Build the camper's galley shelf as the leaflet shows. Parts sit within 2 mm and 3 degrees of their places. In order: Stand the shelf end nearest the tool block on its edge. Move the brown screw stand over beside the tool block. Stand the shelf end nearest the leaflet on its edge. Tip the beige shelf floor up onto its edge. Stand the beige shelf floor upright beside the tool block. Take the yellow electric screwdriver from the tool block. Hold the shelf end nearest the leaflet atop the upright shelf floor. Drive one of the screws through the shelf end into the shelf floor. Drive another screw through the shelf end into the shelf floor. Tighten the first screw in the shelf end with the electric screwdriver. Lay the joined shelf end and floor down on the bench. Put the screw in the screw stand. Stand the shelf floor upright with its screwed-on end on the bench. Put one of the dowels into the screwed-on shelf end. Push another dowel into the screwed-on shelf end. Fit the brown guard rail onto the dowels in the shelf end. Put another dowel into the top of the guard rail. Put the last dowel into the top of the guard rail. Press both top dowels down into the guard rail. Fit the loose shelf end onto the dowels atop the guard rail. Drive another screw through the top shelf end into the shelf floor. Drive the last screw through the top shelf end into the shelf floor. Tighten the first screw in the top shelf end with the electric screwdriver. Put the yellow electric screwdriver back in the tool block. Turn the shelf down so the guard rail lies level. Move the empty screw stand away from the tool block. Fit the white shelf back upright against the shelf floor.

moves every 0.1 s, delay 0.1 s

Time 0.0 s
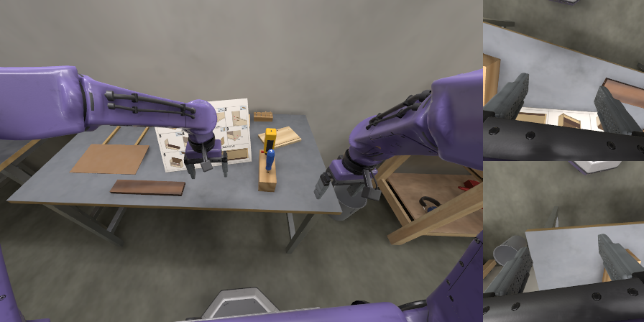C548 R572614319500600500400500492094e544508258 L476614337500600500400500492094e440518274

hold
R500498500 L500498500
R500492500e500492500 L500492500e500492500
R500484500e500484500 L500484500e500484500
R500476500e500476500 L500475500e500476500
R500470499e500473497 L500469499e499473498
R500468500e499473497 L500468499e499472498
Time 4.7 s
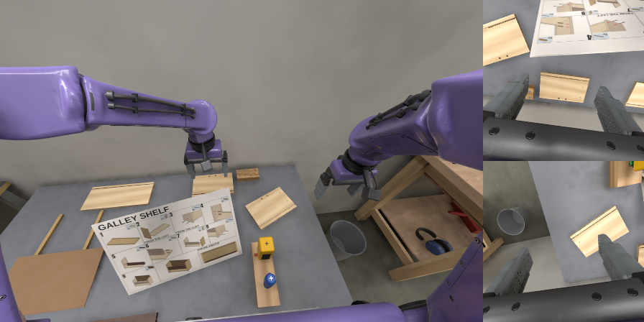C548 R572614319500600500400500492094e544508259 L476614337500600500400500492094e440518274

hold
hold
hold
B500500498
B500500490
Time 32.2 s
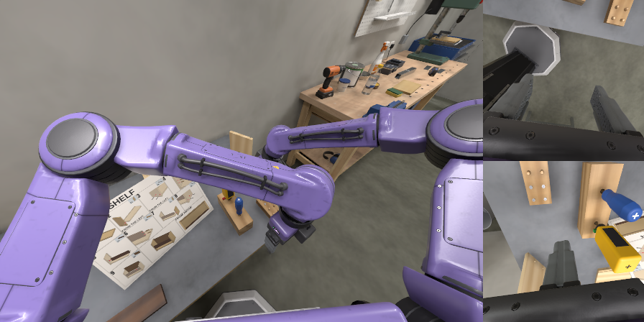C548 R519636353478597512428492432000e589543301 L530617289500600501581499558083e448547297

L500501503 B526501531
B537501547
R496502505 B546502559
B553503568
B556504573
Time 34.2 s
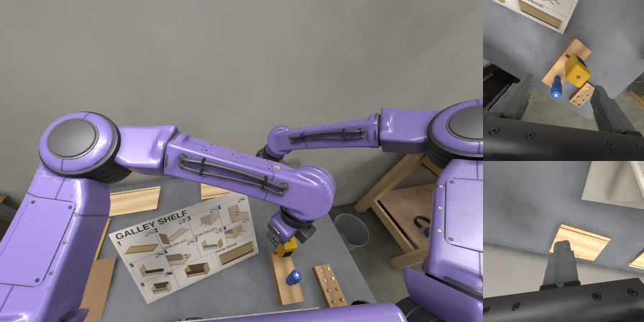C548 R520637352478597512428492432000e589543299 L530617288500600500581500558083e448546296

hold
hold
R496514514505494499500 L484500517501497499490 B500500500
R492528528509488498500 L468500532502494497481
R489539538513484497500 L455499546503491496500e447506502
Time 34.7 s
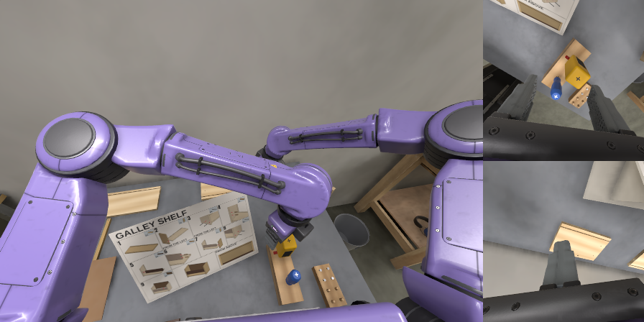C548 R519639354478597514430494429000e588544300 L527617291500600501580499560064e446546296

R487542543514483497500 L451500549503491496490e445508499
R487542543514482497500 L451500550504490496500e448510496
R489542542514482497500 L453500548504491497491e450510493
R490541541515482498500 L454499548504491497500e453511491
R489541541515482498500 L453500548504491497490e456511489
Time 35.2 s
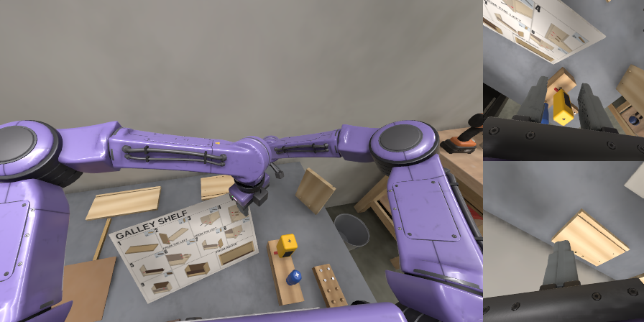C548 R514657372477594526451512414000e580558308 L507616312507600507571491570045e424550295

R488541542515483498500 L452502549504490496500e461514489
R487541543515483497500 L452506549504490496491e463516488
R487541543515482497500 L454514547503490496500e469519490
R488539540514483498500 L457523545503491497490e473522491
R493528528511488499500 L460532541504491497500e477527493
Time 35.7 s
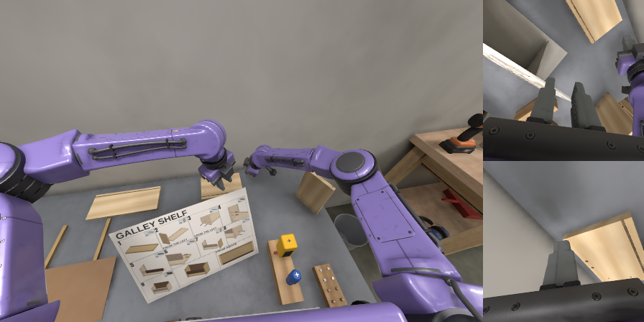C548 R509674390472588538476532408000e570580312 L487619333511599513559483579016e406556291

L463539538504491497493
L465544536504491496500
L466547534504491496493
L466548534505490496500
L467548535505490496500e492529497
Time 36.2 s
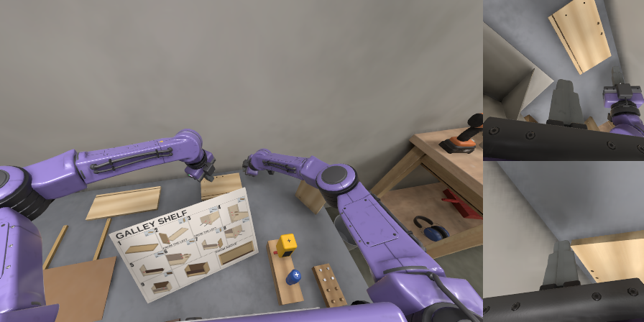C548 R508680395469585542483539409000e564591311 L471637349514597520547476585000e398568288

L467548535504490496500e496529498
L467547535504491496500e498530498
L467547534504491496500
L467547534504491496500
L467548535505490496500
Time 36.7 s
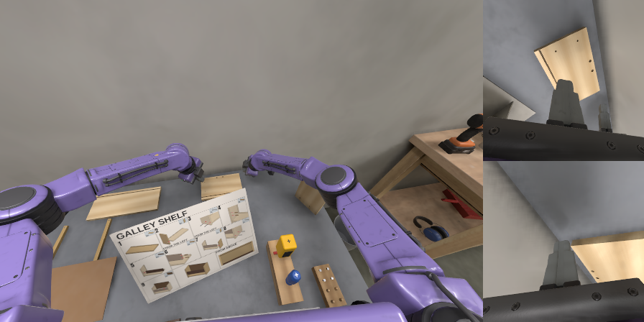C548 R508681395469585542483539409000e564592310 L456659364517595527533469589000e396581287

L467548536505490496500
L468547535505490496500e515531505
L469544533504491497500e519532506
L479531523503494498500
hold
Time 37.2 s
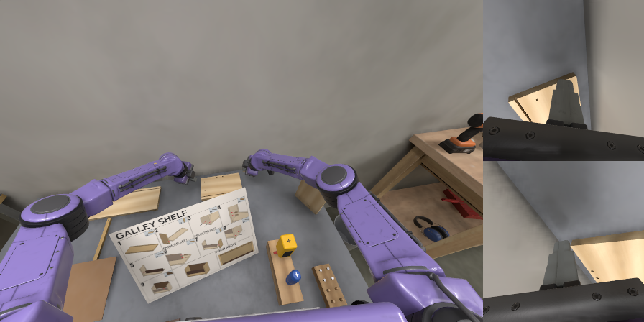C548 R507680395469585542483539409000e564591311 L442678379517592534519463591000e402592289

L499503504
hold
hold
hold
hold
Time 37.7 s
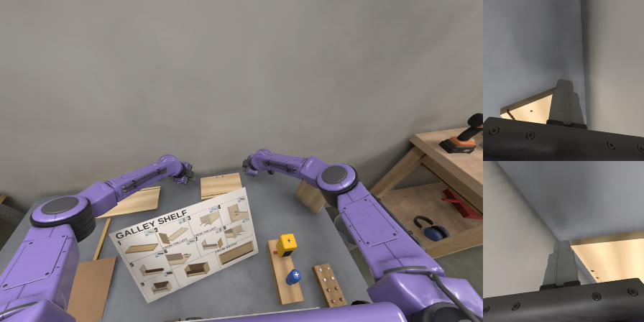C548 R507679395469585542483539409000e564591311 L440680381517592536517462591000e404595290

L501500501
hold
hold
hold
R499509499 L502509500500499499500
R498517499500500499500 L503517500
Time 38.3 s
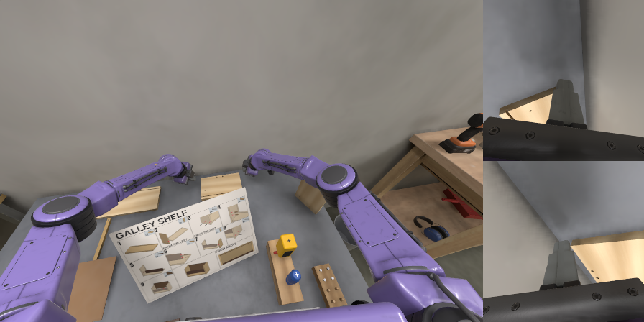C548 R508680395469585542483539409000e564591311 L441680381517592536517462591000e404595290

R496524499 L505524500
R495524500 L506524501
R493519499 L507520501
R492512498 L509512502
R490505498 L509505501
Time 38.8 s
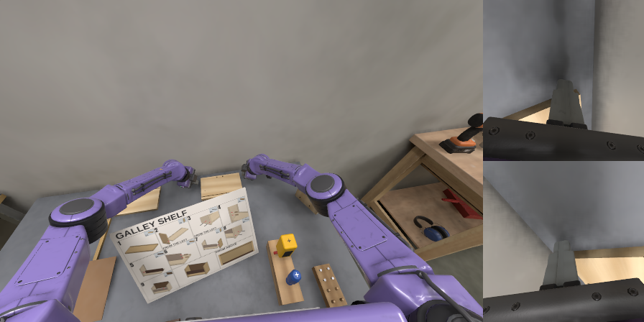C548 R506688395470586542483539409000e558599308 L443689381518592536516462591000e409600291

R492500498 L509499501
R494485499 L505485501
R497470500 L503470501e487485499
R498455497 L503455497e477477495
R500449489 L504449491
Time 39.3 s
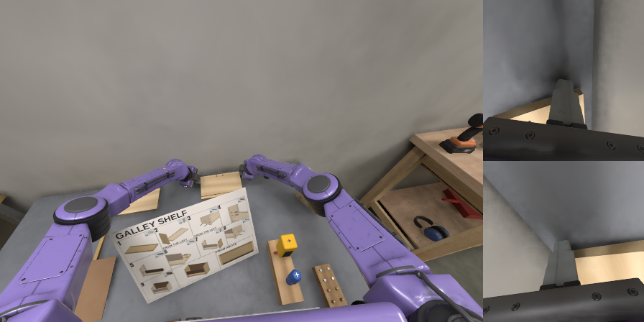C548 R503686394470586542483539409000e558597309 L445687381517592536516462591000e410598291

R502451477e531441508 L507451478
R504460464 L509460466
R506472454e525443498 L511472456
R507483451 L511482453
R507492456 L510491458e476492480
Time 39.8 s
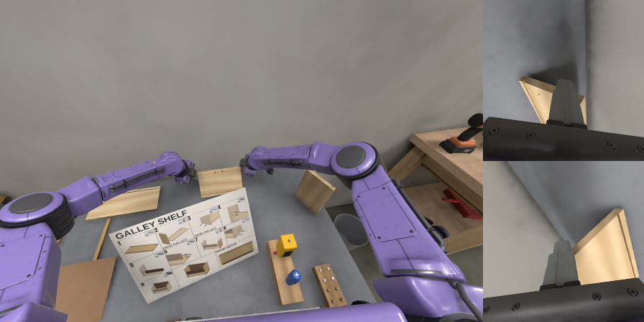C548 R505668385471585543483540410000e568572312 L447668372517592536516461591000e396586286

R504498466 L508498467
R502501479 L506502481
hold
hold
hold
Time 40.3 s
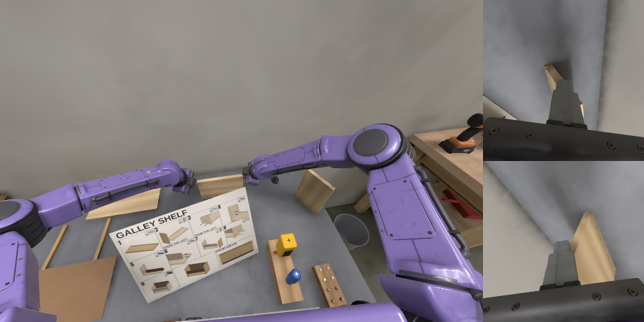C548 R507665373470585543483540410000e571561311 L449666360517591537516461591000e389584281

hold
R499501496 L502502498
R499501494 L502502496
R501501495 L500502495
R503501497 L498502497
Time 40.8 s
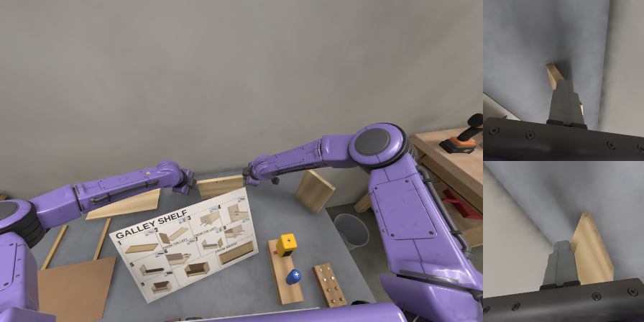C548 R508665372470585543483539410000e572561311 L450666359517592536516461591000e389584280

R505499500 L495500499
R507496502 L493496500
R509490504 L491489501
R510484505 L490483501
R510475504 L489475501
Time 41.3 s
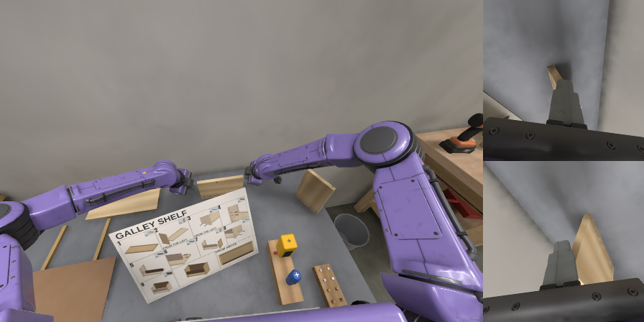C548 R510664372470585542483539409000e573559310 L447664358518592536516461591000e388583279

R509469504 L491470500
R505475502 L494476500
L497487500
hold
hold
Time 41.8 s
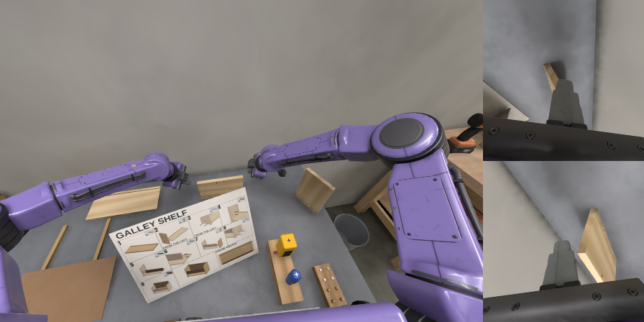C548 R513654373470585542483539409000e578554308 L444655359518592536516461591000e385579276

L500500500
hold
hold
hold
hold
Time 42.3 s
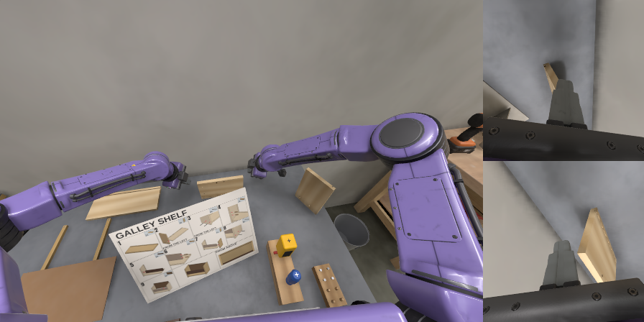C548 R513654373470585542483539409000e578554307 L444655358518592536516461591000e385579276

R501481500e509494496 L500481500e497496496
R501462500e515485491 L500462500e495489494
R500447500e519479487 L500446500e494483493
R500444499 L501443499e496480494
R500444499 L501443500e498480496
